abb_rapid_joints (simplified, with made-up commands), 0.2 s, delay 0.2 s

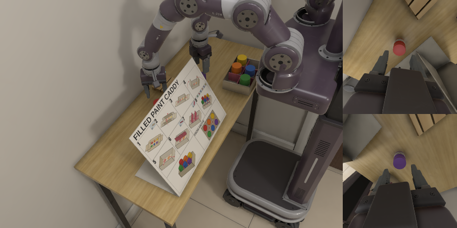R joints -34 46 17 89 -1 28 -30, 416 49 123, -1 -1 -100, 90 -43 0, 61. L joints 12 41 30 76 1 33 -68, 497 279 125, 1 -1 -100, -82 -57 0, 60. Torso joints 773. Base. Camera -81 922 969, 41 -51 -75, -84 -53 -10
T_ROB_R: MoveAbsJ [-33.9,45.7,17.0,89.3,-0.6,28.5,-29.9], v10, fine, tool0;
T_ROB_R: g_MoveTo 60.7;
T_ROB_L: MoveAbsJ [11.8,40.6,30.4,75.5,0.8,33.1,-68.1], v10, fine, tool0;
T_ROB_L: g_MoveTo 60.4;
Set_torso [773.5];
Set_base [0.0,0.0,0.0];

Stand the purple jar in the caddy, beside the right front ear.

T_ROB_R: MoveAbsJ [-33.8,48.1,17.6,87.8,-0.7,27.0,-29.9], v100, fine, tool0;
T_ROB_L: MoveAbsJ [11.8,40.7,30.3,75.5,0.8,33.1,-68.1], v10, fine, tool0;
